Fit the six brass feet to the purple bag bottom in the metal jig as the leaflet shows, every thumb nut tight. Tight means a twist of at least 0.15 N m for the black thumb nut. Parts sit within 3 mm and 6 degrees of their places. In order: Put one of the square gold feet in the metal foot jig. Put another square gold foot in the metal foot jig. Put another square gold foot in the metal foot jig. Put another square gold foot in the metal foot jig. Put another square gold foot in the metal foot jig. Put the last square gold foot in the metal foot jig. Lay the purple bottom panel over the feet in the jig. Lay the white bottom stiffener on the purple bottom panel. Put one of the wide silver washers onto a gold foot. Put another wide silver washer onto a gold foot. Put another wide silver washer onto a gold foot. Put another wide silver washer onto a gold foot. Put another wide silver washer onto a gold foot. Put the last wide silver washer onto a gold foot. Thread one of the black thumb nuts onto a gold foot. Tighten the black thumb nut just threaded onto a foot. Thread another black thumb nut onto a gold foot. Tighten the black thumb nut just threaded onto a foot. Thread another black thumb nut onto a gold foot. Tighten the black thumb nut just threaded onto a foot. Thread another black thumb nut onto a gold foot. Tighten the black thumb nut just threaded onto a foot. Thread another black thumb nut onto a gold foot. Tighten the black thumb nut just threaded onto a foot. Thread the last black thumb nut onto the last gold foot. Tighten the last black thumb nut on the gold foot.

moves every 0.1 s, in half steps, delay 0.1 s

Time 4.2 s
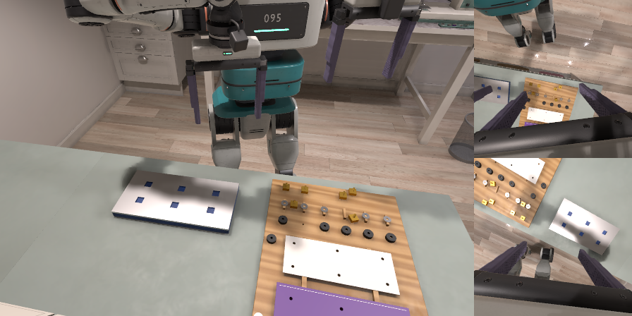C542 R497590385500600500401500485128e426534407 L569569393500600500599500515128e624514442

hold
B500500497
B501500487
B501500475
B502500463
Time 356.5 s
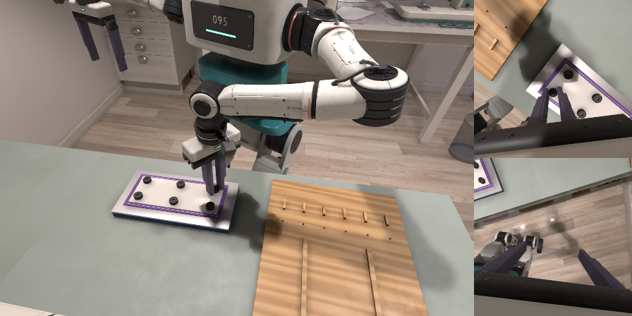C542 R401591460500600500418500557128e384548528 L488636370500600500410500456021e560558353

L500500500500608500500
L500500500500608500500
L500500500500608500500
L500500500500610500500
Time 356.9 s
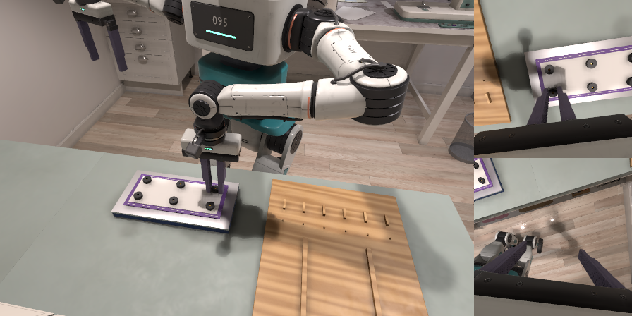C542 R401591460500600500418500557128e384548528 L487636370500600500404500527021e560557353

L500500500500610500500e500494500
L500500500500608500500
L500500500500608500500
L500500500500608500500
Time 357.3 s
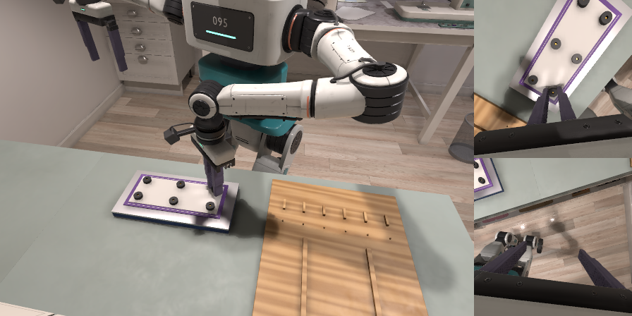C542 R401591460500600500418500557128e383548528 L487636370500600500465500594021e559556353

L500500500500608502500e502494500
L500500500500610500500
L500500500500610500500
L500500498500608500500
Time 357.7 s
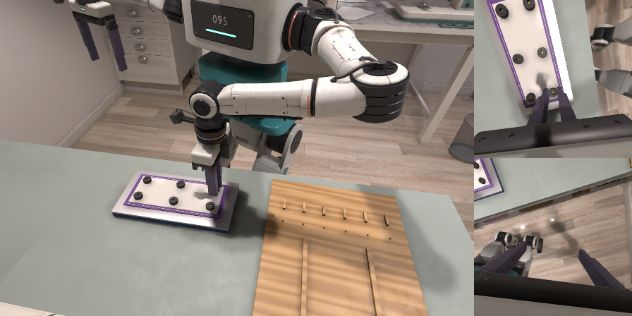C542 R401590459500600500418500557128e384548528 L487636370500600500537500593021e559556353

L500500498500604500500
L500500498500588500500
L500500498500568500500e502494500
L500500498500546500500
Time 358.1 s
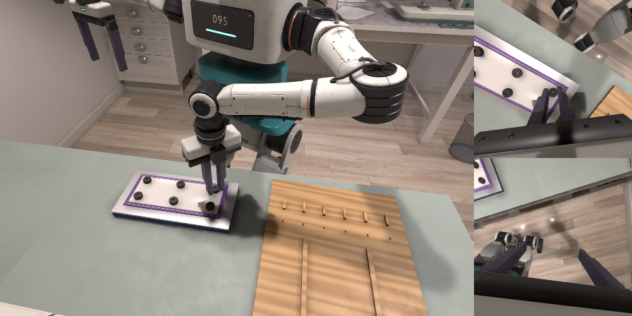C542 R401591460500600500418500557128e384548528 L487636370500600500593500536021e559556353

L500500498500528500500
L500500498500522500500
L500500498500520500500
L500500498500520500500
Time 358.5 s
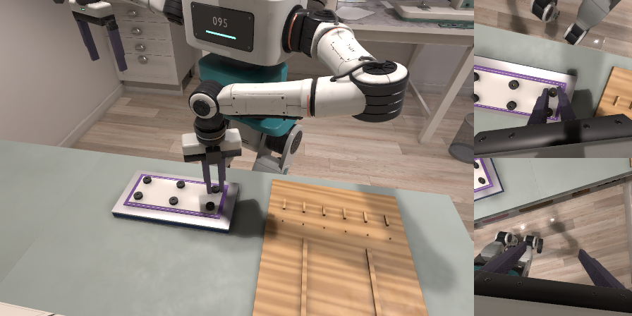C542 R401590460500600500418500557128e384548528 L487636370500600500599500514021e559556353

L500500498500520500500
L500500498500520500500
L500500498500520500500
L500500500500494500500
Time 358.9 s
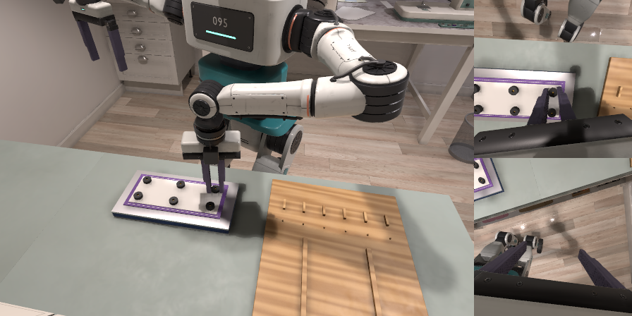C542 R401591460500600500418500557128e384548528 L487636370500600500600500501021e559556353

hold
hold
hold
L500500500500498500500
L500500500500510500500
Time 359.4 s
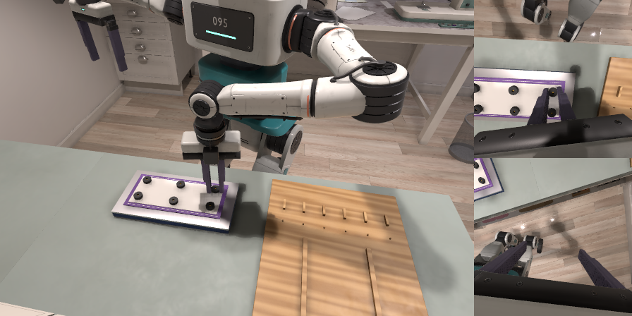C542 R401591460500600500418500557128e384548528 L487636370500600500600500503021e559556353

L500500500500534500500
L500500500500554500500
L500500500500562500500
L500500500500564500500
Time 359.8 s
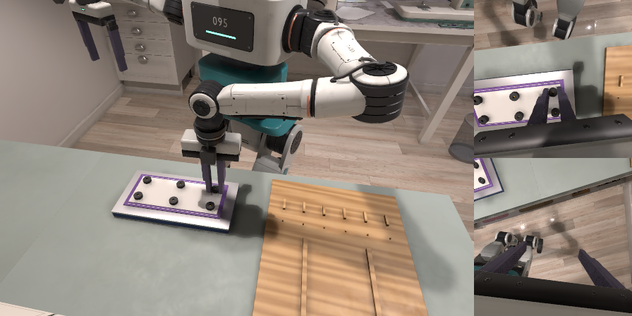C542 R401591460500600500418500557128e383548528 L487636370500600500597500475021e559556353

L500500500500562500500
L500500500500562500500e500494500
L500500500500564500500
L500500500500564500500
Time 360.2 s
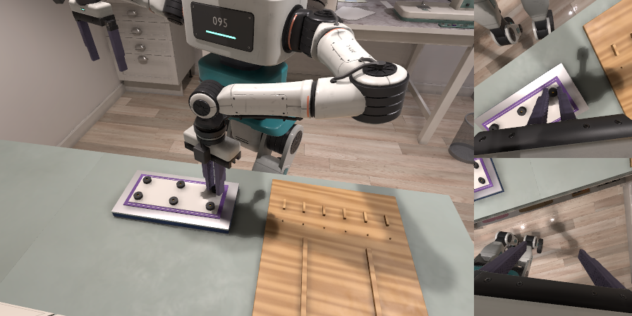C542 R401590460500600500418500557128e383548528 L487636370500600500575500434022e559556353

L500500500500564500500
L500500500500550500500
L502500500500524500500
hold
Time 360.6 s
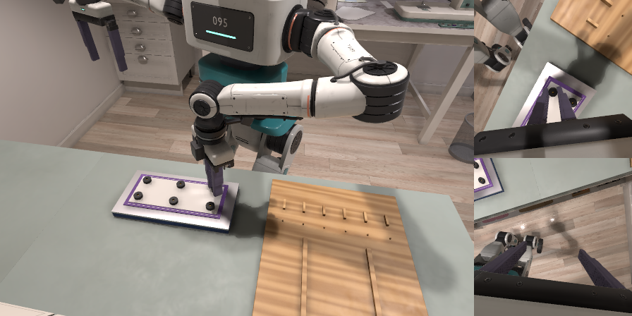C542 R401591460500600500418500557128e384548528 L487636370500600500543500410020e560556353

L500500500
L500500500500500498500
hold
hold
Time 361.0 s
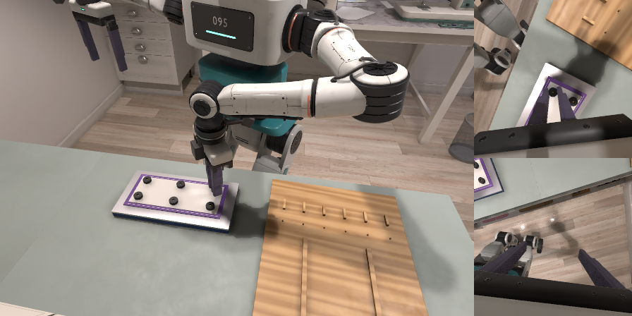C542 R401591460500600500418500557128e384548528 L487636370500600500542500409020e559556353

L500500500500520500500
L500500500500542500500
L500500500500550500500
L500500500500548500500
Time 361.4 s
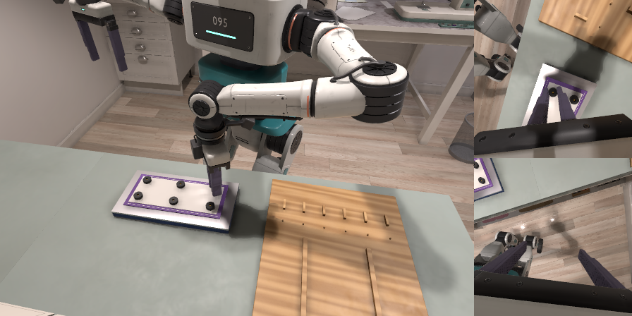C542 R401591460500600500418500557128e384548528 L487636370500600500524500403020e559556353

L500500500500532500500e500492500
hold
hold
L500500500500504500520
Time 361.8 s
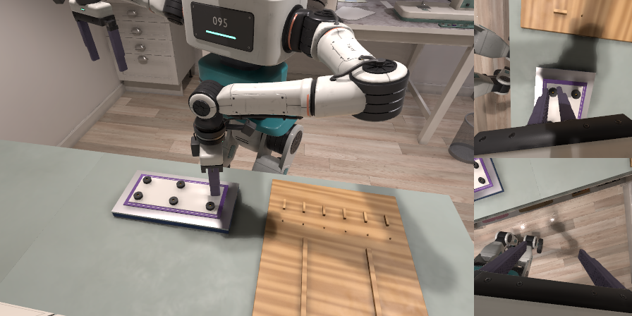C542 R401591460500600500418500557128e384548528 L487636370500600500507500400020e559555353

hold
hold
hold
hold
hold
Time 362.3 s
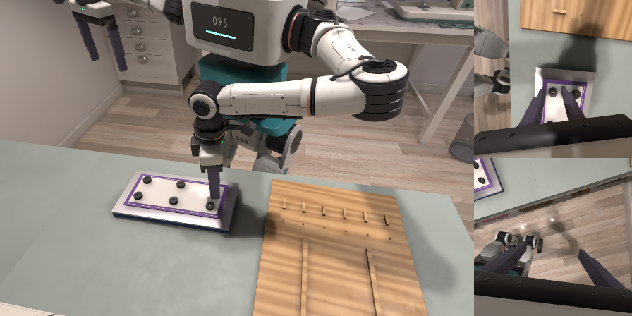C542 R401591460500600500418500557128e384548528 L487636370500600500506500400040e559555353

L500498500
L500488500
L500472500
L500450500
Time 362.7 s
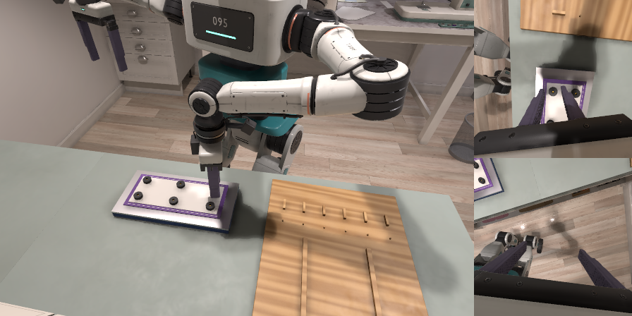C542 R401591460500600500418500557128e383548528 L487633370500600500505500400040e560554353

L502432500
L503420504
L509416509
L521432521
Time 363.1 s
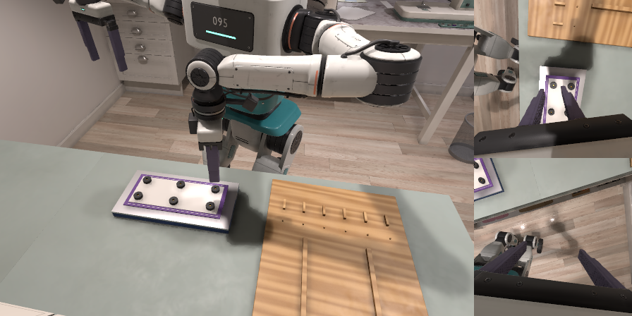C542 R401591460500600500418500557128e383548528 L488616371500600500505500400040e562547354

L533454529
L531478526
L521494521e516490504
hold
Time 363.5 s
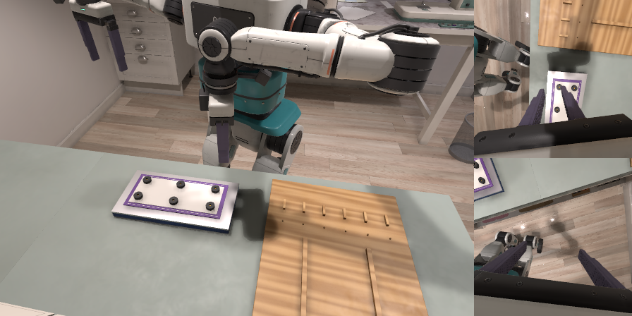C542 R401591460500600500418500557128e384548528 L494610376500600500505500400040e566544355

L502500502
hold
hold
hold
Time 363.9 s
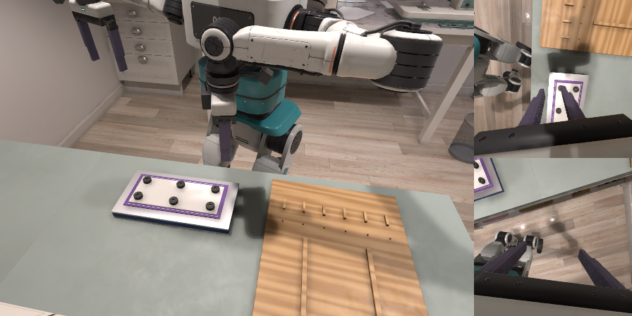C542 R401591460500600500418500557128e383548528 L495610377500600500505500400040e567543355

hold
hold
hold
hold
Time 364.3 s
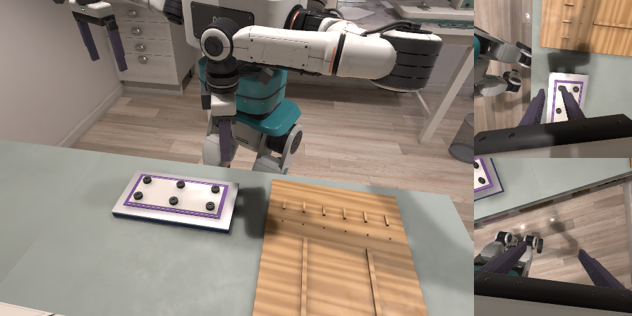C542 R401591460500600500418500557128e384548528 L495610377500600500505500400040e567543355

hold
hold
hold
hold
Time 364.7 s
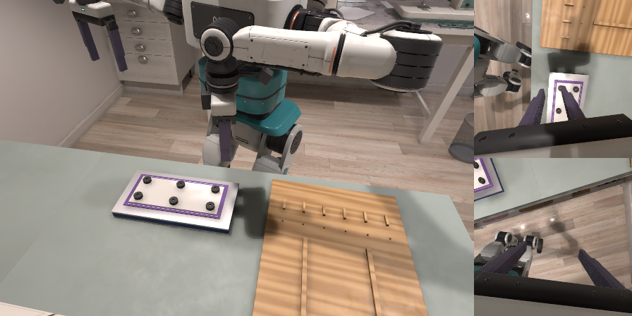C542 R401591460500600500418500557128e384548528 L495610377500600500505500400040e567543355

done
